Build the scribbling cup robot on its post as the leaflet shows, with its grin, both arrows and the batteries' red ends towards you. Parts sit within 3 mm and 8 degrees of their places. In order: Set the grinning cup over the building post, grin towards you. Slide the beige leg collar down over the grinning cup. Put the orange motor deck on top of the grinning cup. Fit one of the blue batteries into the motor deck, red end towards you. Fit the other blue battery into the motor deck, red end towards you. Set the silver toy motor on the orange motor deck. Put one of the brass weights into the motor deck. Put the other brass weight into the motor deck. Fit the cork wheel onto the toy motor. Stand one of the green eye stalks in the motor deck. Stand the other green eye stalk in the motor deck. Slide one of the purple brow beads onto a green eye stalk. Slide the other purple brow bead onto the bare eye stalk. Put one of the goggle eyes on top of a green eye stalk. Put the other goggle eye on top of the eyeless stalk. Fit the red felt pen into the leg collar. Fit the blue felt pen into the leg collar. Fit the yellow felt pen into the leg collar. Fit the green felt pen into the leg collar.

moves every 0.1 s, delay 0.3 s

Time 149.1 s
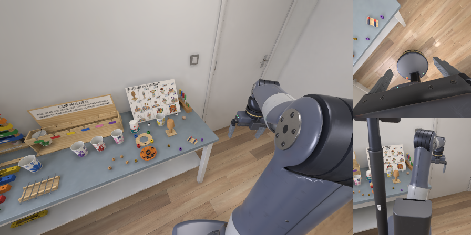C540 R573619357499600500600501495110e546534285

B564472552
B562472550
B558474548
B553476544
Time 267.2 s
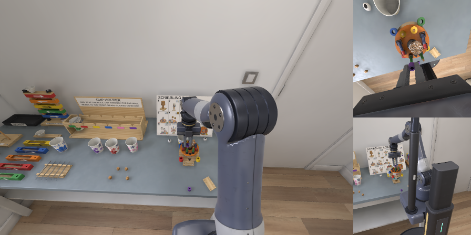C540 R512645364499598480600500496016e528543305

R501505499
R500505499
R501503499
R501503499
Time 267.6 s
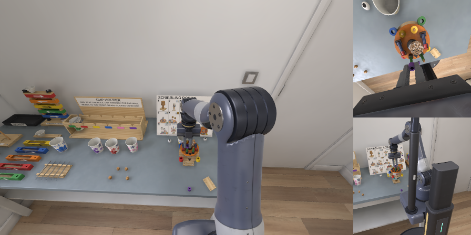C540 R512648364499598480600500496016e528544306

R501502500
R501499499
hold
hold
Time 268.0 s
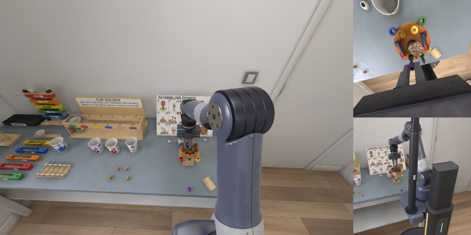C540 R512649364499598481600500496016e528544306

R500500500
hold
hold
hold
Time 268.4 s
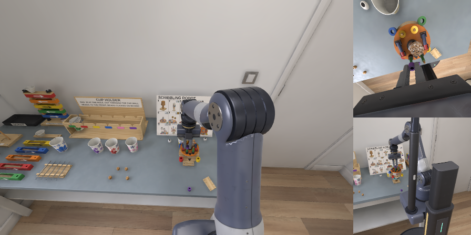C540 R512648364499598480600500496016e528544306

hold
hold
R501495499
R501491499
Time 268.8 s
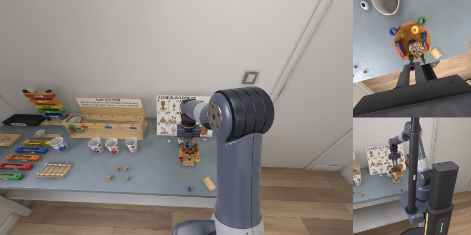C540 R512648364499598480600500496016e528544306

R501490502
R500493504
R500497504
hold
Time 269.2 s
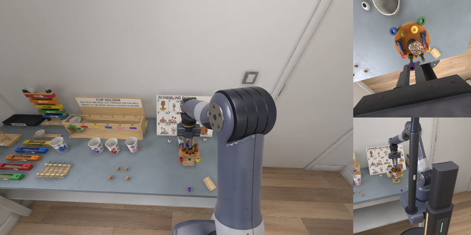C540 R512646364499598480600500496016e528543305

R501499499
hold
hold
hold
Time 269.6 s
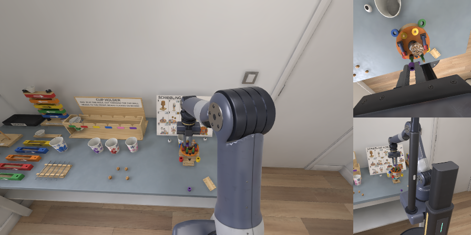C540 R512645365499598480600500496016e528544306

R501500498
R501500496
R501500496501501500500
R500501496
R500502497
R501504499
